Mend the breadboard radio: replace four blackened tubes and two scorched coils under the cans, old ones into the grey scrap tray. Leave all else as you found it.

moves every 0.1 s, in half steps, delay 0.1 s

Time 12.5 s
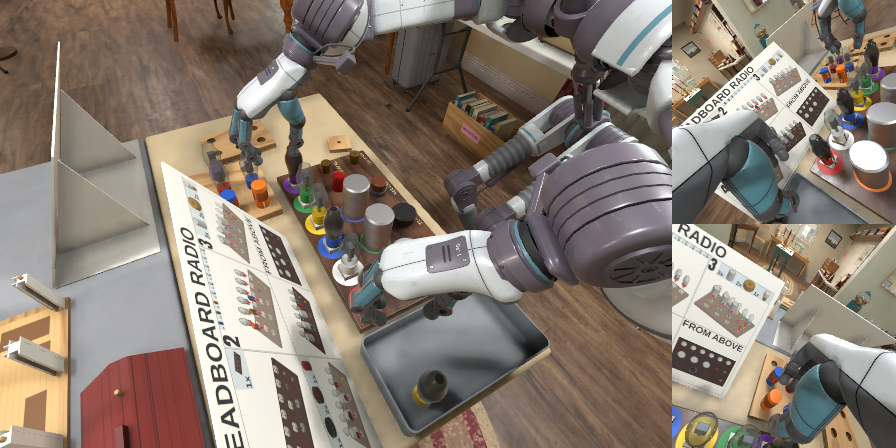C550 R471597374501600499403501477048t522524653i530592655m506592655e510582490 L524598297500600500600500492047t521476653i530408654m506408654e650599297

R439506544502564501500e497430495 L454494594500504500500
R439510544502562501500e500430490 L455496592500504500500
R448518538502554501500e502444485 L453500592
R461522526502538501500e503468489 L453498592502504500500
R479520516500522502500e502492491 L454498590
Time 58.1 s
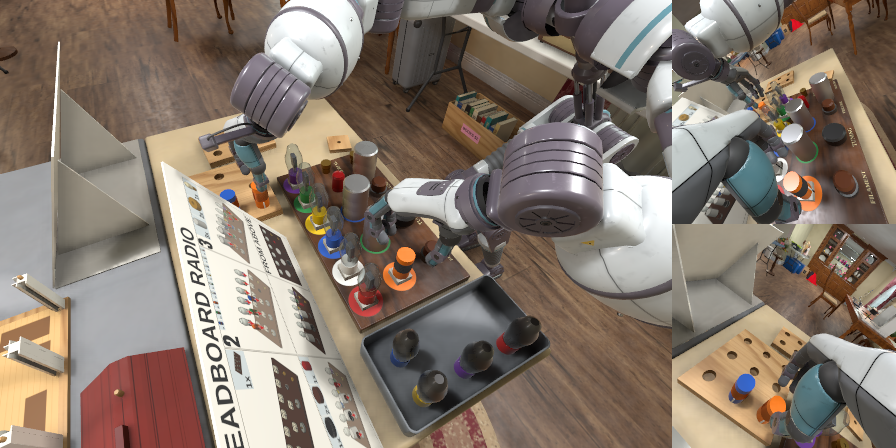C550 R460612372500600500447500585041t521527653i530589655m506589655e523557453 L533606327500600500578500438063t521484653i530400654m506400655e649604299

R500504500 L500502500t500490500i500510500
L500502500t500496500i500505500m500506500
R500502500 L500504500t500497500i500505500m500505500
R500504500 L500506500t500497500
R500518500 L500518500t500495499i500504499m500501499
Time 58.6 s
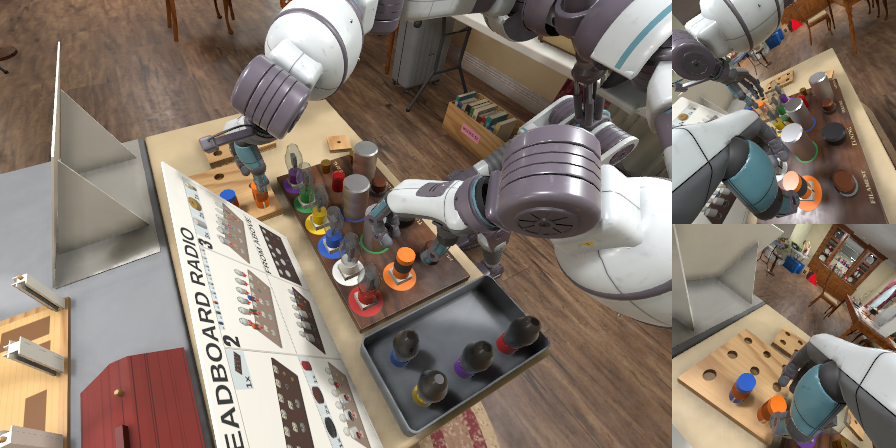C550 R460613372500600500447500585041t521527653i530589655m506589655e523558453 L532607327500600500578500438046t521476653i530409654m506409655e649604299

R500532500 L500534500t499500500i500501500m500501500
R500538498 L500540500t500499500
R500532498500498500500 L500534500t500495500i500503500m500503500
R500518500 L500520500t500499500i500499500m499500500
R500504502 Li500499500
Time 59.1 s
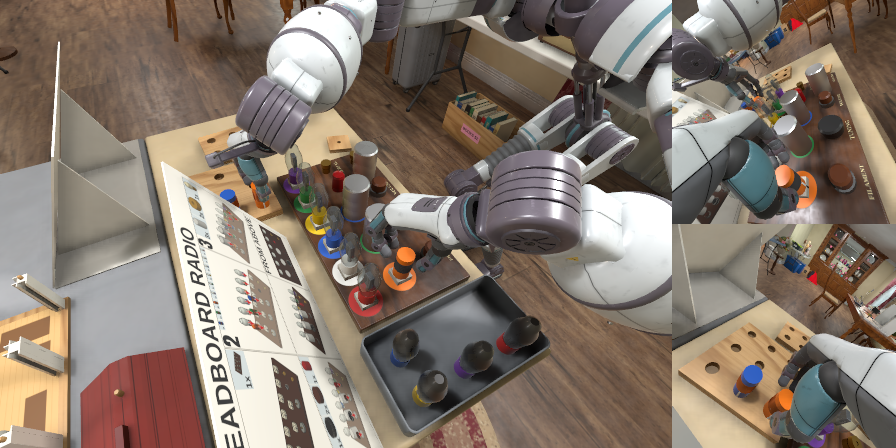C550 R460620372500600500446500584041t521527653i530589655m506589655e523562453 L532615327500600500579500438040t521472653i530412654m506412655e652607299

Lm500499500
hold
Rt500501500i500498500m500498500 Lt500499500i500501500m501502500
R500502500t500505500i500495500m500494500 Lt500495500i500504500m500505500
R500502500 L500502500m500505500
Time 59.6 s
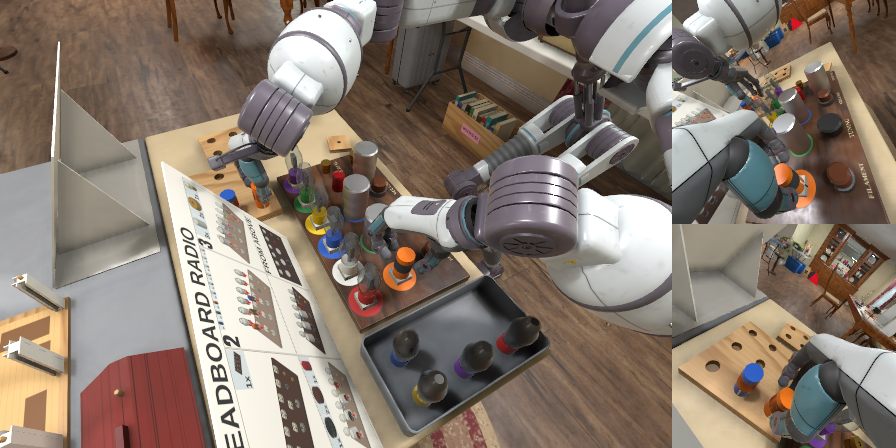C550 R460621372500600500446500584040t521528653i530588655m506588655e523562454 L532615327500600500579500438039t521472653i530412654m506412655e652607299

Ri500495500m500494500 Lt500496500i500504500m500505500
Rt500504500i500495500m500494500 Lt500496500i500504500m500505500
Rt500504500i500495500m500494500 Li500504500m500505500
Rt500504500i500495500m500494500 Lt500501500i500504500m500505500
Rt500499500i500497500m500499500 Li500504500m500505500
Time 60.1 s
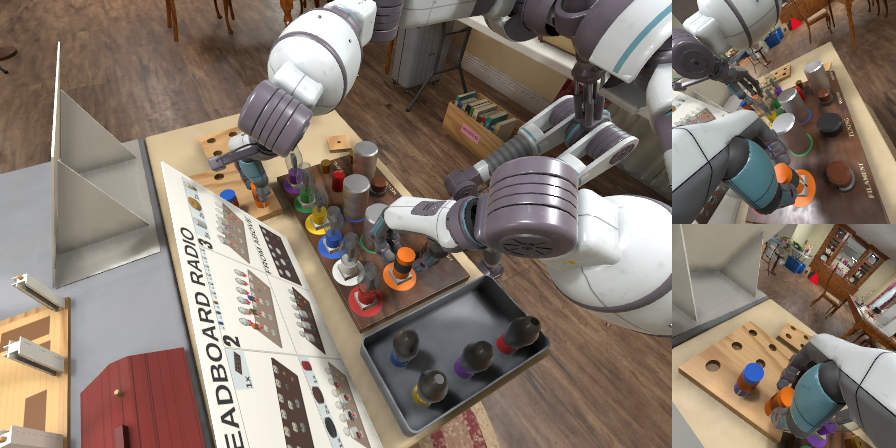C550 R460621372500600500446500584025t521534653i530580655m505579655e523562454 L533616326500600500579500438026t521467653i530419654m506420655e652607299

Rt501509498i499494498m500497498 Li500504500m500505500
Rt502519495i499489496m501494497 Lt500495499i500502499m500501499
R500496500t503527491i499485494m501492496 L502496500t501486497i500506498m500503498
R500474500t502523493i500487496m501493497 L502472500t502478494i500511496m500505497
R502446500t501518495i500489497m500494498e502468500 L501448498500504500500t502476493i500515495m500508496
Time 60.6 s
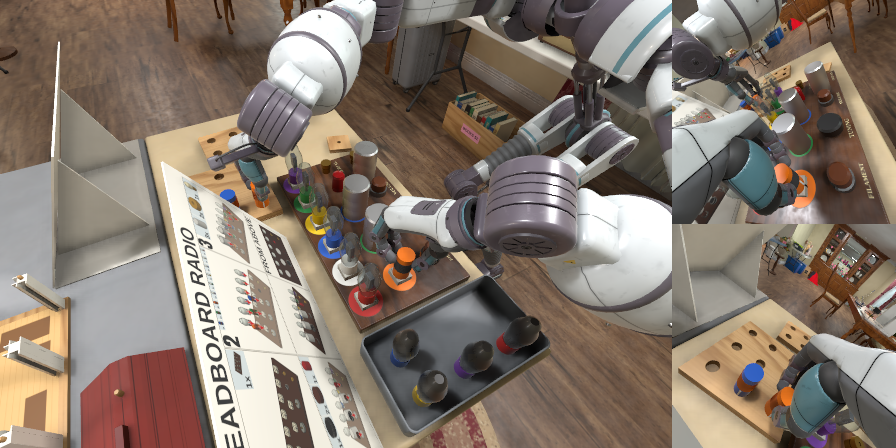C550 R460621372500600500446500584022t522536653i530578654m506577654e523562454 L533615326500600500579500438023t521465653i530421654m506423654e652607299

R508418498500498500500t501517496m500493498e504452501 L509446485500526500500t502477493m501509496
R515406492500492500500e505448503 L516468473500548498500t501483496i499512497m501507498
R528406479500482500500e504446509 L517484463500558498500t501482495
R544416468500472500500e502444510 L515494461501562498500t502479494i499514496m500508497
R560434460500462500500e501452514 L517498463501562498500t502477493i500516495m500509496e459478500
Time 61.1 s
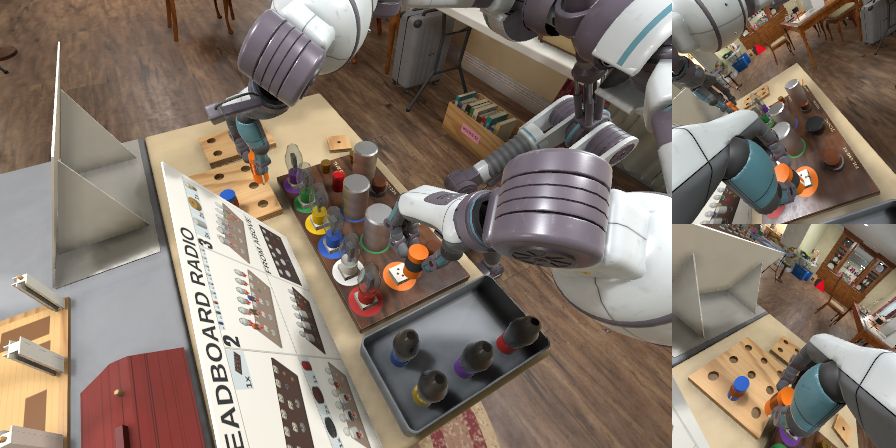C550 R465598369500600500438500578022t521536653i530578654m505577655e523550455 L536605320499600500552500414021t521464653i530421654m506423654e645604299

R571446453500456498500t502520494i499487496m501492497e500460516 L518498465500562498500e471452491
R578462449500452498500t502522493i499485495e499472513 L520500464500562498500e476440487
R579468447500452498500t502525492i499484495m501491496e500474510 L519498462500560498500e479436489
R571484453500456498500e500484506 L516502467500552498500e480448493
R558492461500462498500e500490506 L514502472498542499500e484458496
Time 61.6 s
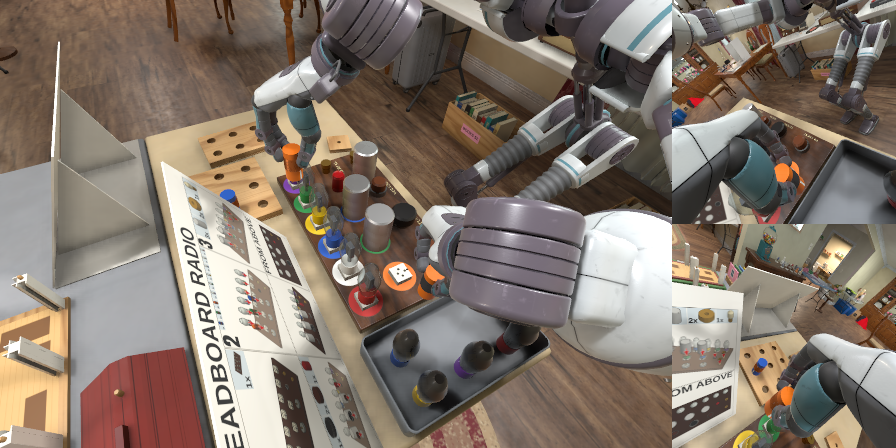C550 R485586356500600501411499545021t522536653i530578654m506577655e524540458 L541605311499600501497501400021t521464653i531422654m505424654e637592297

R553496464500466498500e499494504 L511504477498540499500e492448494
R553498464498468499500e500496502 L511506477500538498500e496426491
R553500466498468499500t502522493i499486495m500492497 L513508476500536498500e502416491
R551500466500468500500t502525492i499484494m500491496 L513508476500536500500e499416494
R556504461500464500500 L513518476500540500500e496424499
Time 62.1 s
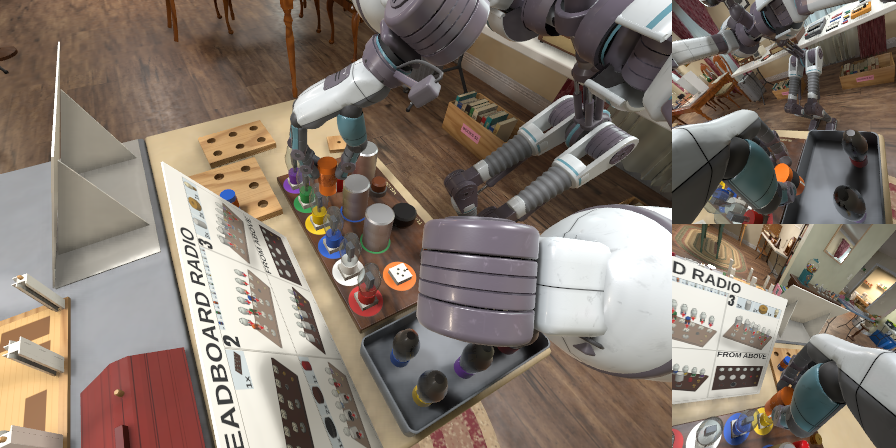C550 R500586347500600500401500515021t522536653i530578654m505577655e524538459 L544607304500600500461500408021t521464653i531422654m505424654e635575295

R567508454498458499500t501522493i500486495m501492497 L515538471498546499500e488432503
R576514450498454499500t501520494i500487496m501493497 L516550473498542499500e493450504
R579522447500450498500t501522493i500486495m501492497 L509548485500522500500e492474502
R579534447500450498500t502525492i499484495m501491497 L503540495500508500500e496496501
R572550451498454499500 L500522500
